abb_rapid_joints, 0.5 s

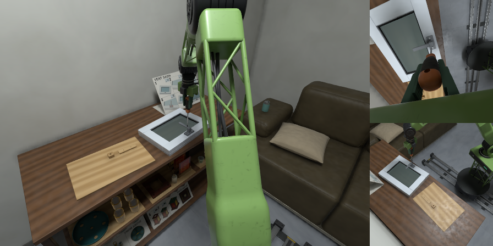R joints 17 33 95 0 51 53, 836 -236 242, 2 0 -100, -94 -34 -2, 31. Torso joints 598. Camera 20 158 738, 75 -35 -56, -42 -91 0
MoveAbsJ [17.0,33.1,95.0,0.2,50.7,53.1], vmax, fine, tool0;
g_MoveTo 31.3;
Set_torso [597.7];

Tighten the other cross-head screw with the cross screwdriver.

MoveAbsJ [17.3,33.4,93.9,-0.2,51.6,10.7], vmax, fine, tool0;
g_MoveTo 0.8;
